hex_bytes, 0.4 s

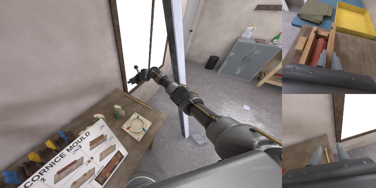R -90 498 683, -58 62 53, 67 0 74, 46. L -606 569 -367, -44 68 -58, -80 0 60, 17. Base. Camera 682, 0 69 72, 100 0 0

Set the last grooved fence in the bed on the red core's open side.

8008008008008008009497D280181E8158047EDFFF800800800
